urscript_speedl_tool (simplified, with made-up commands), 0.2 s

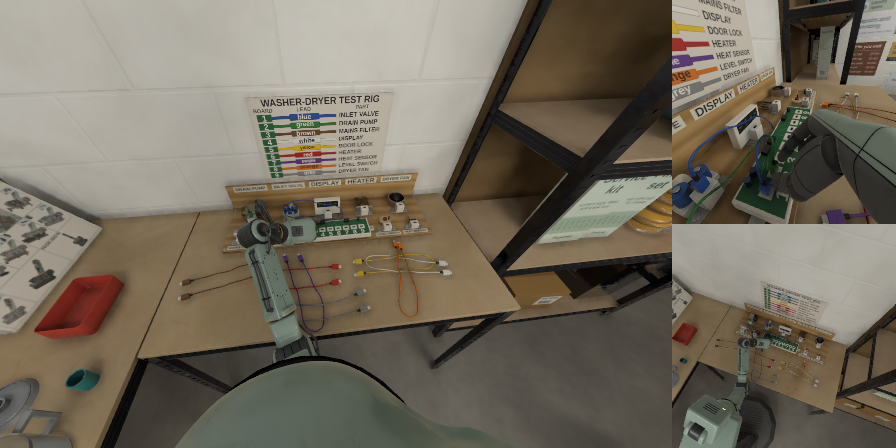R -121 628 581, -8 79 61, 99 -1 14, 8, tips 18 37 148, 24 76 150, 9 54 76, -13 52 68. Base. Head -17 46. Camera 1516, 0 72 70, 100 0 0

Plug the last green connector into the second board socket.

speedl(in_tool([-0.007, -0.156, -0.154, 0.22, -0.15, -0.60]), a=5)
rq_move(236)
set_thumb([0.006, 0.002, 0.003])
set_index([0.000, 0.000, 0.000])
set_middle([0.000, -0.003, 0.008])
set_ring([0.000, -0.005, 0.005])
set_base([0.000, 0.000, 0.00])
set_head([0.00, 0.00])
